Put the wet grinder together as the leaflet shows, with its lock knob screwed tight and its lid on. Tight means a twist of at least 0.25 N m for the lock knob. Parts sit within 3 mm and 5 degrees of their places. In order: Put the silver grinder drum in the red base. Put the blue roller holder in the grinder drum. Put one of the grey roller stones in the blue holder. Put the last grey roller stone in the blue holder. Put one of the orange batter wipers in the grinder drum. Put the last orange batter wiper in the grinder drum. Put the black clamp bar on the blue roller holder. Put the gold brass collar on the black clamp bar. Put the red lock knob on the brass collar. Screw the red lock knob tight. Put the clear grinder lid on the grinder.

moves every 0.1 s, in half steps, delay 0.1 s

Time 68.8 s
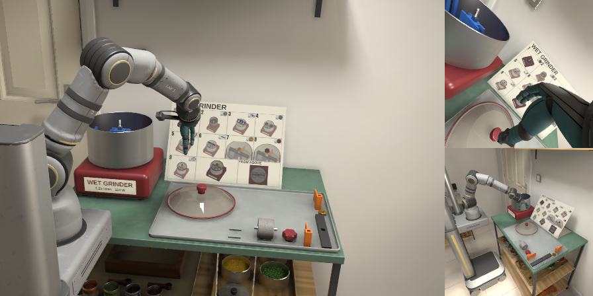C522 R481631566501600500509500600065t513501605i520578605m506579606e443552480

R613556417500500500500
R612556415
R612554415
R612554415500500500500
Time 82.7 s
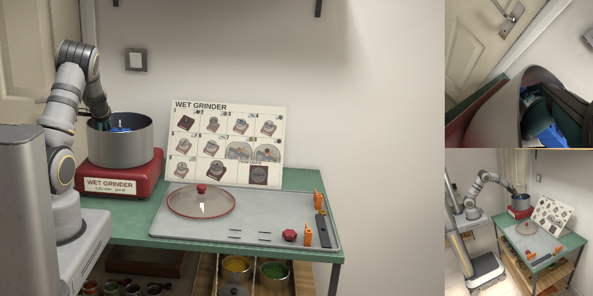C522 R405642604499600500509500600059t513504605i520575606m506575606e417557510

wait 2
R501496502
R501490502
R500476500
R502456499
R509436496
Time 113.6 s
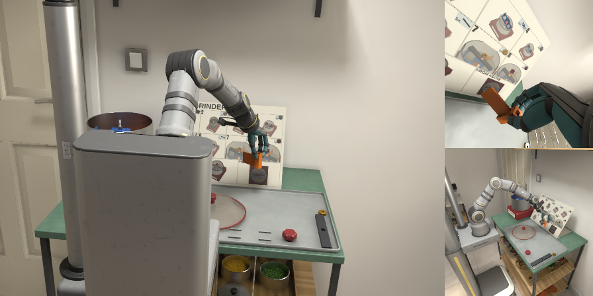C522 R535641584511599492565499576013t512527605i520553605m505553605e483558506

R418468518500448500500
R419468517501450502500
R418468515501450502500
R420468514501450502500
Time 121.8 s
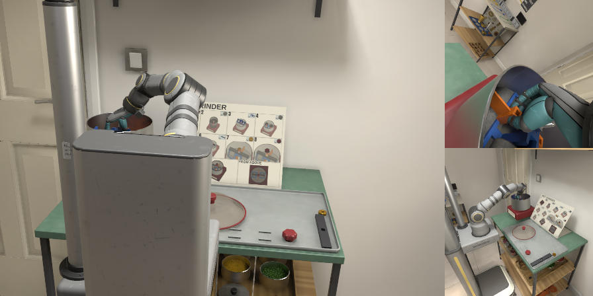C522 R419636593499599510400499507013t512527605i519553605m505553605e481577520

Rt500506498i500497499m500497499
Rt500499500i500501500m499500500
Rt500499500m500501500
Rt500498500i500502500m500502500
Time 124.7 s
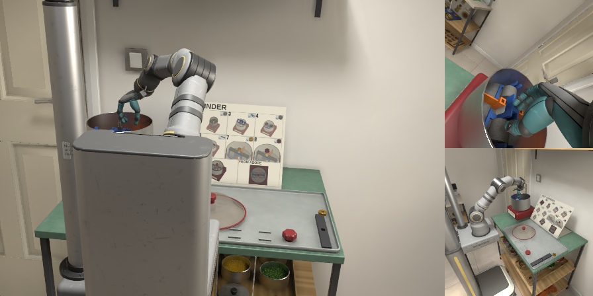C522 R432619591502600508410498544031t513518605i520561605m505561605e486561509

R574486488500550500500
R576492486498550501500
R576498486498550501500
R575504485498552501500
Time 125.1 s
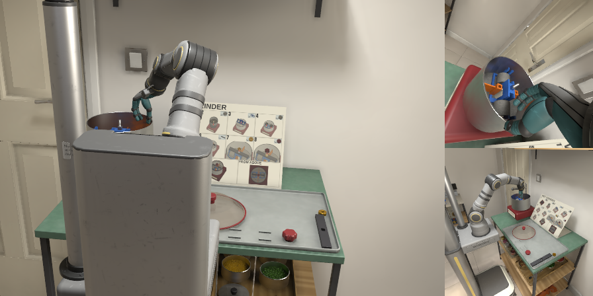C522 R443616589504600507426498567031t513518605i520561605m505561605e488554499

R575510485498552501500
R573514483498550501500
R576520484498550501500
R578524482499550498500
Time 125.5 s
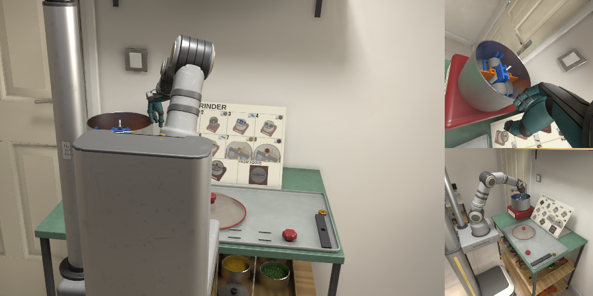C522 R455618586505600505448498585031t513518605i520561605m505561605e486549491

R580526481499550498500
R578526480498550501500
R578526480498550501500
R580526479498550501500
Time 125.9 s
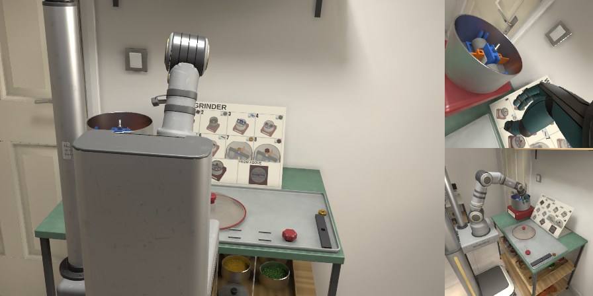C522 R467622583505600503473499596031t513518605i520561605m505561605e484546486

R580526479500550500500
R582528477500552500500
R583528476501552502500
R585528475501552502500
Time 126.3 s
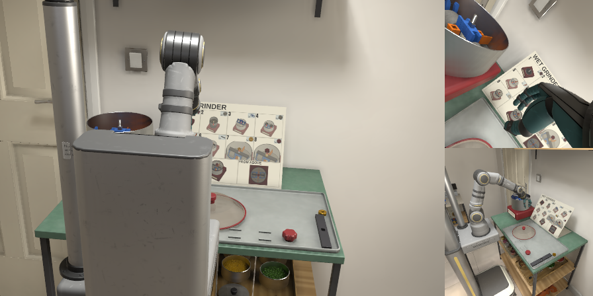C522 R480627580505600501500499600031t513518605i520561605m505561605e481545483

R585530475499550503500
R585530472498550501500
R587530471498550501500
R589532470500550500500
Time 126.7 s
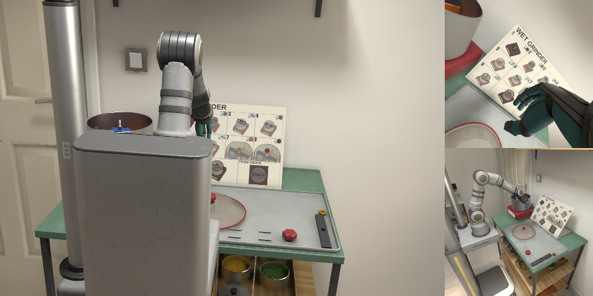C522 R493632575504600499528499596031t513518605i520561605m505561605e480544483

R590532469501552502500
R591534466501552502500
R593532465500552500500
R596534463500550500500
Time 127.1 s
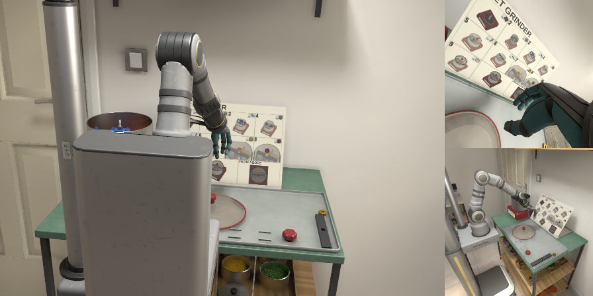C522 R507637570503600499553500585031t513518605i520561605m505561605e480545484

R597534462500550500500
R601536459501550502500
R601538457501550502500
R605538454502550499500
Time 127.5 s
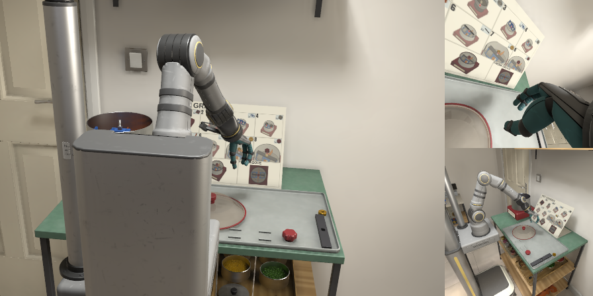C522 R522643564501600498574500567031t513517605i520561605m505561605e480546488

R607540450502552499500
R612542447500552500500
R617542443500552500500
R619544440500550500500e538532544
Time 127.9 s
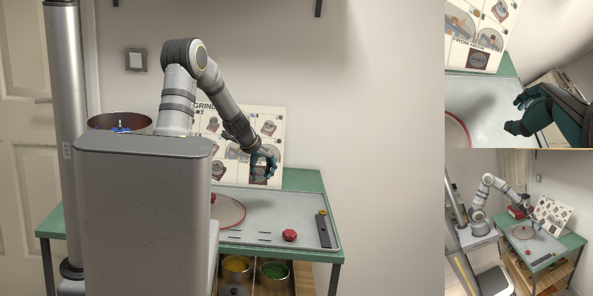C522 R539649556501600499590500544031t513517605i520561605m505561605e481550494

R621546436502548499500
R621548433503546501500
R623548432503544501500
R622546430502542499500
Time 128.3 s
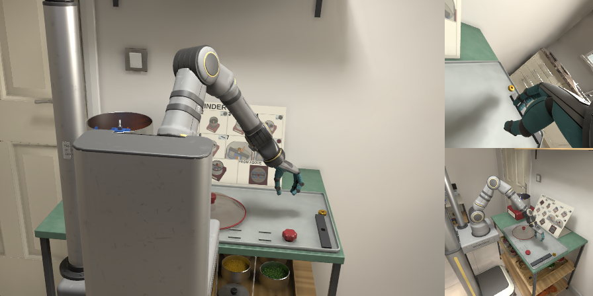C522 R558657546500600499598500518031t513517605i520561605m505561605e488555501

R617546431502538499500
R604544435502532499500
R588544444502526499500
R564544458500518500500
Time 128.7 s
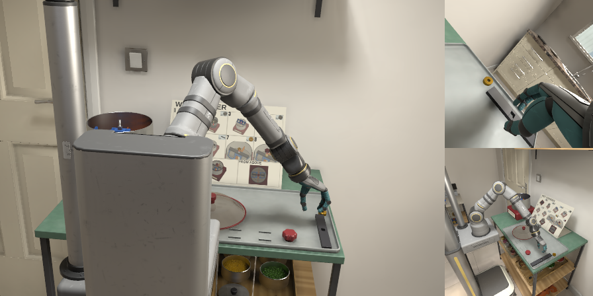C522 R576664535500600500600500498031t513517605i520561605m505561605e498562505

R539544473500512500500
R521534485
hold
hold
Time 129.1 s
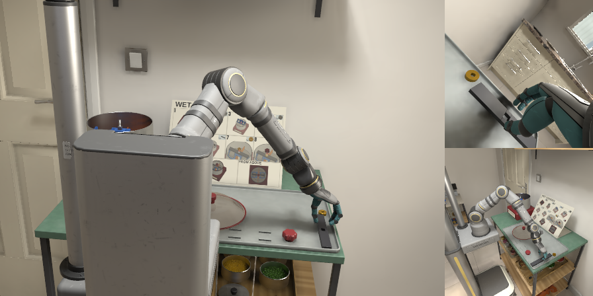C522 R583670531499600500600501491031t513517605i520561605m505561605e505568508

R500502500
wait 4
R498500501
hold
hold
hold
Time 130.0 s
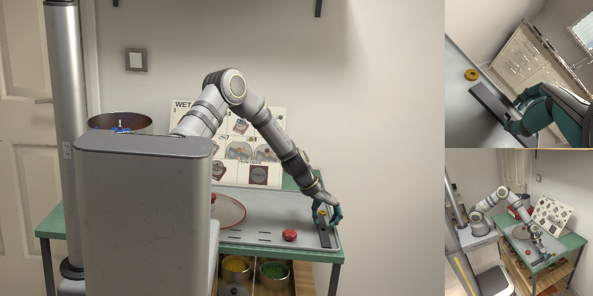C522 R582671531500600500600500491031t513517605i520561605m505561605e505569508

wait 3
R500510500
R500520500
R500528500
R500530500
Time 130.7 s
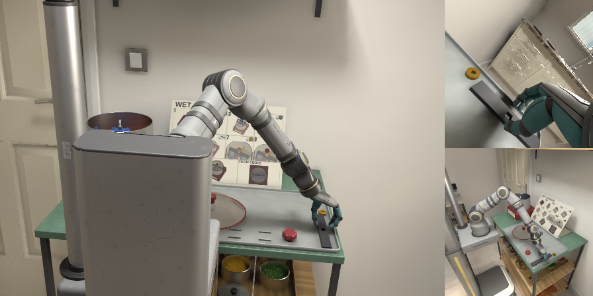C522 R582673531500600500600500491031t513517605i520561605m505561605e505570509

R501526502
R500520500
hold
hold
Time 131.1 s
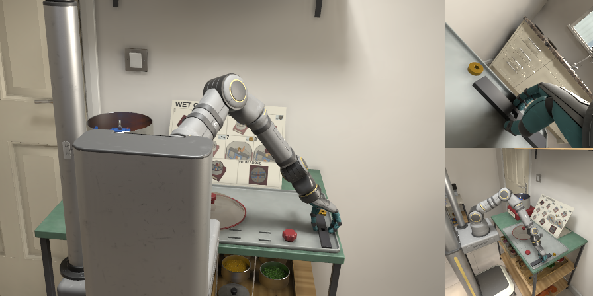C522 R583677531500600500600500491031t513517605i520561605m505561605e505573511

hold
hold
Rt500505500i500497500m500498500
Rt500507500i500495500m500495500
Rt500507500i500495500
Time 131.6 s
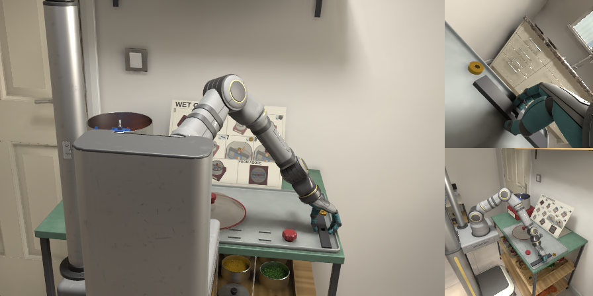C522 R583677531500600500600500491028t513520605i520560605m505560605e505574511

Rt500506500i500495500m500495500
Rt500505498i500498499m500499499
Rt501511496i500495498m500496498
Rt502518494i499492498m500493497
Rt502518494i499491498m500492497
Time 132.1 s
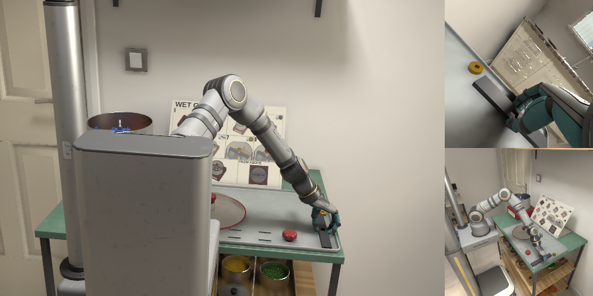C522 R582677531500600500600500491022t513523605i520557605m505558605e505574511

hold
Rm499492497
hold
hold
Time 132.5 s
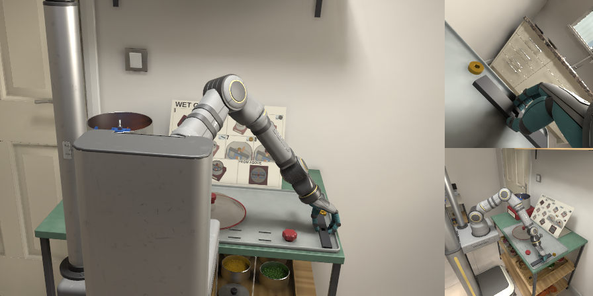C522 R583677531500600500600500491021t513524604i520557605m506558605e505574511

R501486502
R498470501
R492448503
R480434509499496498500
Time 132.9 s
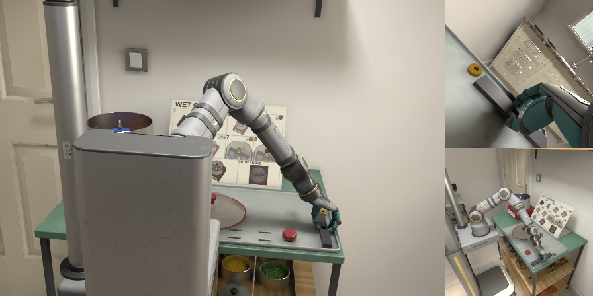C522 R582675531500600500600500491021t513524604i520557605m505558605e505572511

R452432521499490498500
R423438534500484500500e443442474
R397444545500480500500e430442473
R384446551500476500500
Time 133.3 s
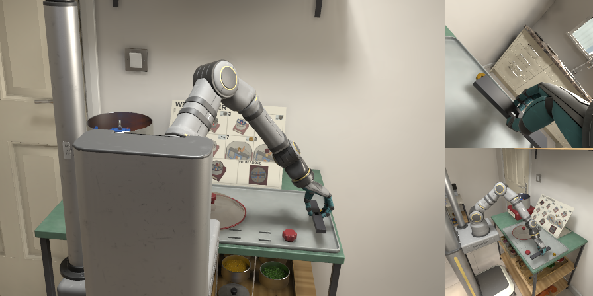C522 R575665534500600500600500497021t513524604i520557605m505558605e499564507

R378446553498472501500
R377446554498470501500
R374446553498468501500
R374446553500468500500
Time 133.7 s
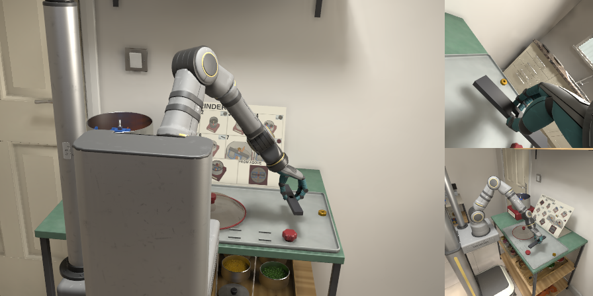C522 R556656543501600500599499512021t513524604i520557605m505558605e487556502

R374446553500466500500
R375446555500464500500
R375446555498462501500
R375446555498462501500
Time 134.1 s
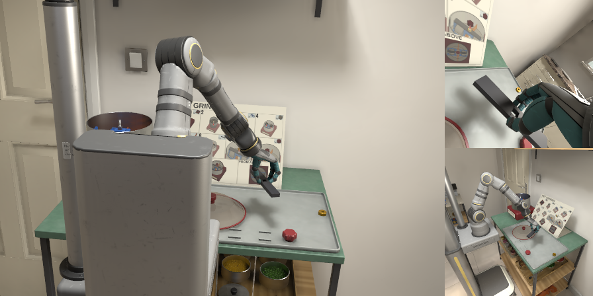C522 R536647551501600500595499530021t513524604i520557605m505558605e479549493

R377446554499460503500
R377446554501460502500
R377444554500460500500
R377444554500460500500
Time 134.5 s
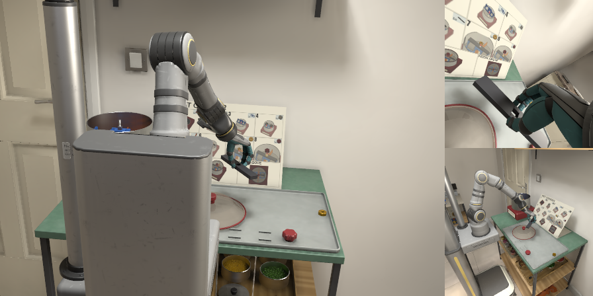C522 R516639560501600500587499550021t513524604i520557605m505558605e476545485

R375444555500458500500
R375446555500458500500
R375446555500458500500
R375446555501460502500
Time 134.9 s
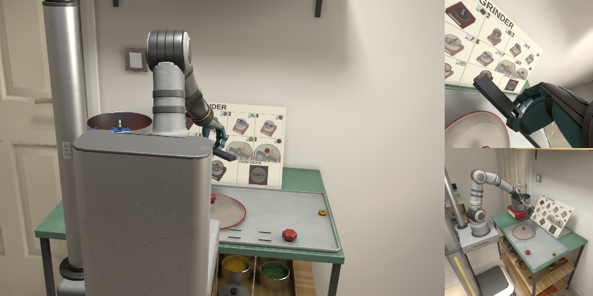C522 R496630569501600500573499568021t513524604i520557605m505558605e475544481

R377446554501460502500
R377446554501460502500t501516495i498490497
R375448555500460500500
R372452554500460500500
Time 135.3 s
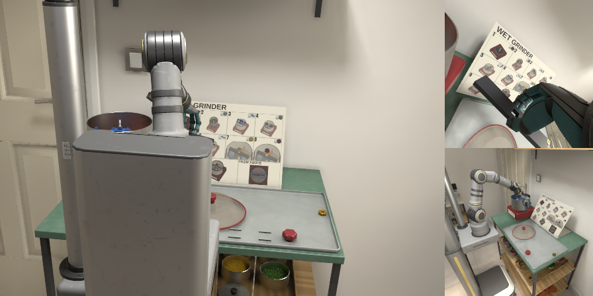C522 R477622577501600501557499582021t513524604i520557605m505557605e472544482

R371460556500460500500
R371466556501462502500
R372470557501464502500
R369472557501464502500
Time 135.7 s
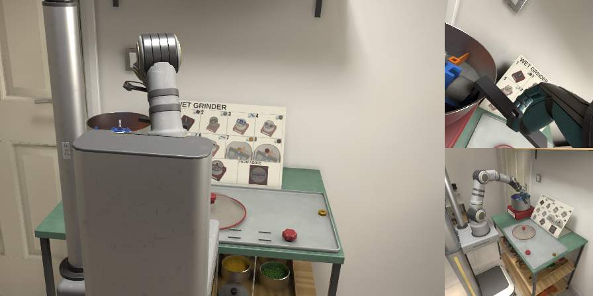C522 R456615586501600501538499593021t513524604i519557605m505557605e468547487

R369472557500466500500
R371474556500468500500
R377478554501472502500
R388488549501476502500
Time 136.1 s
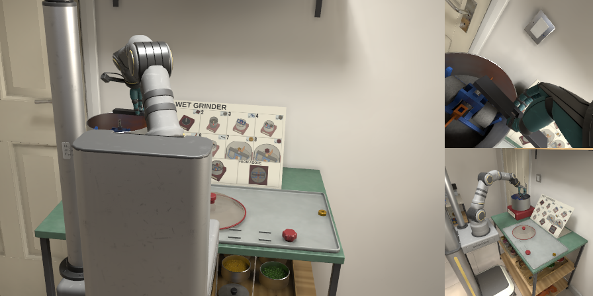C522 R435611596501600501520499598021t513524604i519557605m505557605e463552496

R411510540501480502500
R434530528501486502500
R462540519
R482538510
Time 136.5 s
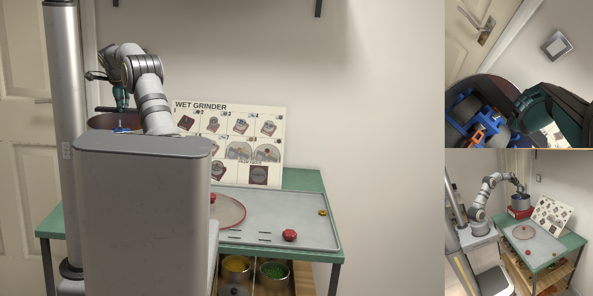C522 R421613602501600501510499599021t513524604i519557605m505557605e457561504

R495526503
hold
hold
hold
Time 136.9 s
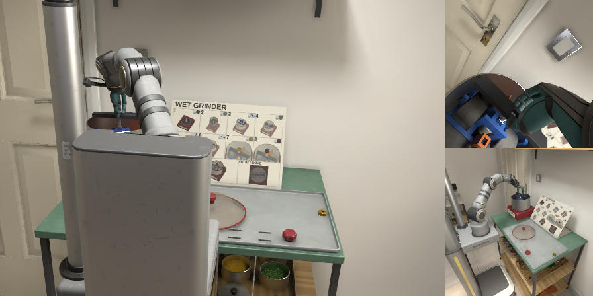C522 R419617603500600501509499600021t513524604i519557605m505557605e455563506

hold
hold
hold
hold
R504498499
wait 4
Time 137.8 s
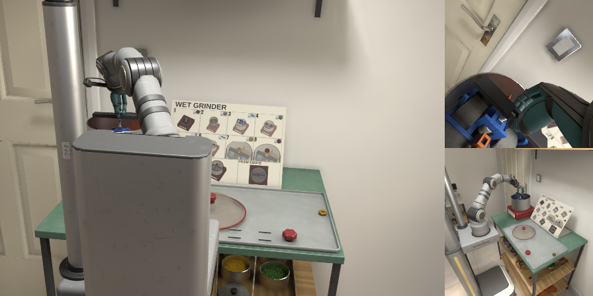C522 R420617602500600501509499600021t513524604i519557605m505557605e455563506

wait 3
R502500499
R502504499499498503500
R501506497
R503510498499498503500
R502512499
R502514499
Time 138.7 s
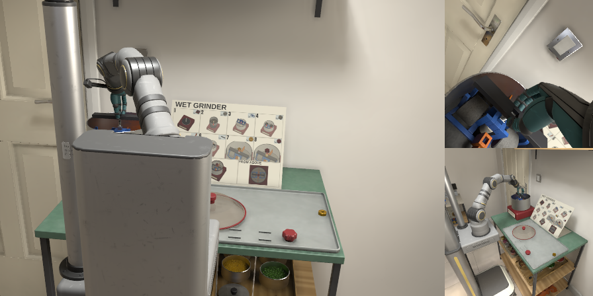C522 R420618602499600501509499600021t513524604i519557605m505557605e456563506

R503514501
R503514501
R503514501
R502516499
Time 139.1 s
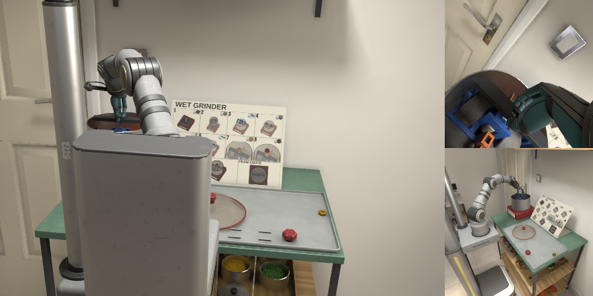C522 R420621602499600501508499600021t513524604i519557605m505557605e456563506

R502516499
R502514499
R503514501
R503514501
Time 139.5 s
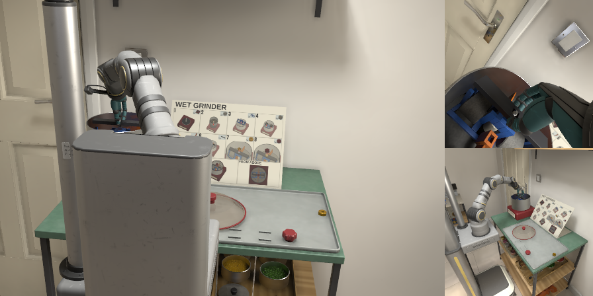C522 R420623602499600501508499600021t513524604i519557605m505557605e455563506

R503514501
R503514501
R502514499
R502512499
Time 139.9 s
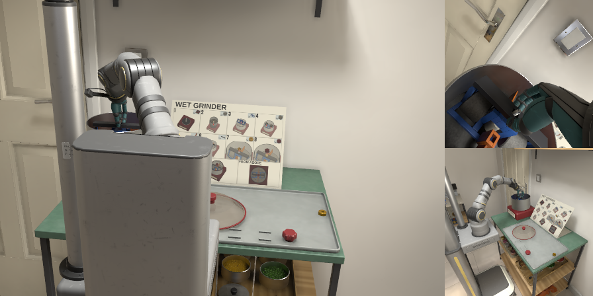C522 R420626602499600501508499600021t513524604i519557605m505557605e455564506

R502512499t501515496m500492497
R503512501
hold
R502506499
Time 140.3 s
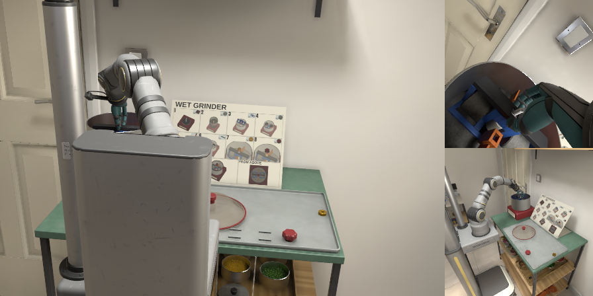C522 R420628602499600501508499600021t512523604i519557605m505557604e455564507

hold
R503498501
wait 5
R502500499t501510498i500495499m500496499
Rt500502500i500499500m500499500
Rt500499500i500501500m500501500
Rt500499500i500501500m500501500
Rt500498500i500502500m500502500
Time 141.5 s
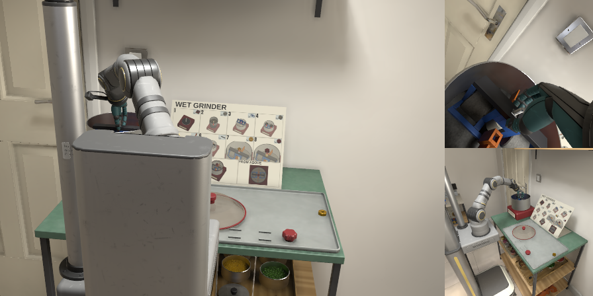C522 R420628602499600501508499600025t512521605i519558605m506559605e455564507

Rt500498500i500502500m500503500
Rt500496500i499504500m500504500
Rt500495500i500503500m500502500
R503498501
Rt500498500
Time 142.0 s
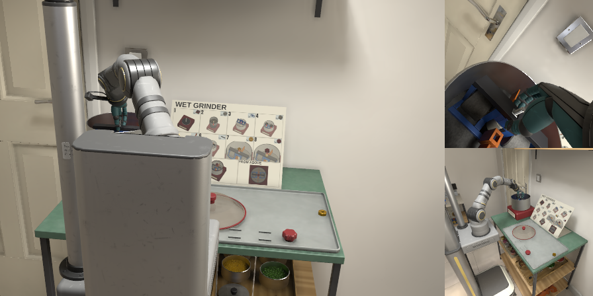C522 R420628602499600501508499600031t512518605i519562605m506562605e455564506

Rm500501500
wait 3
R502494499
R502490499
R502478499
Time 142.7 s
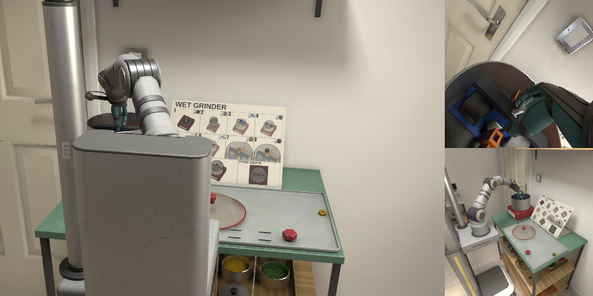C522 R420628602499600501508499600034t512516605i519562605m506563605e455564506

R503460501
R512442499
R533430492
R565434484
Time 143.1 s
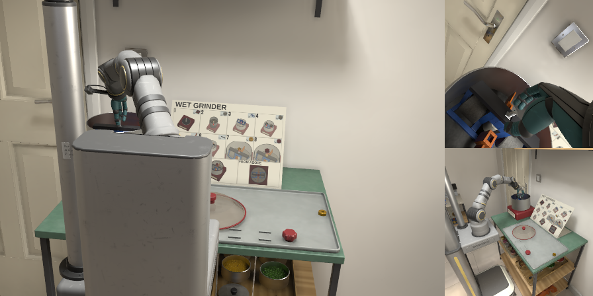C522 R420622602499600501508499600034t512516605i519562605m506563605e456563506

R599460475
R625486469
R640506464
R645516463
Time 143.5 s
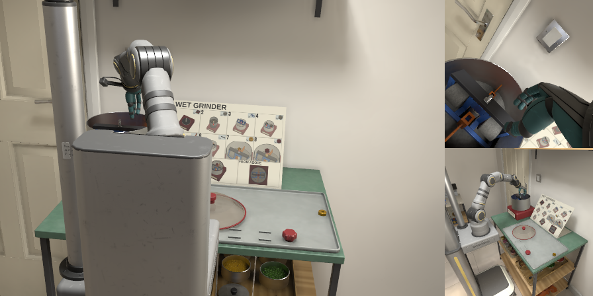C522 R435616598499600501508499600034t512516605i519562605m506563605e463556500

R645526463
R643536464
R640544464
R640550464
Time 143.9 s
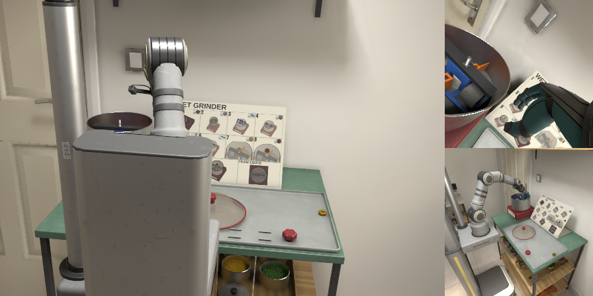C522 R458620592499600501508499600034t512516605i519562605m506563605e472549493

R640552464
R639554465
R639552465
R639552465499500498500
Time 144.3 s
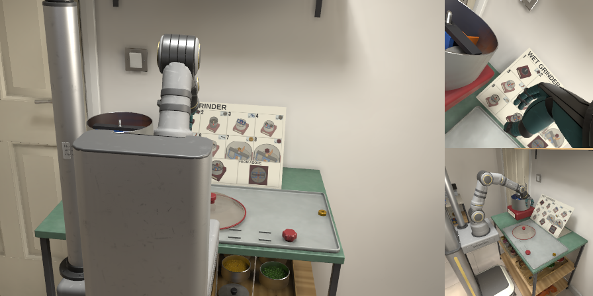C522 R479628587499600501508499600034t512516605i519562605m506563605e479547490

R639552465
R639554465
R639554465
R640554466
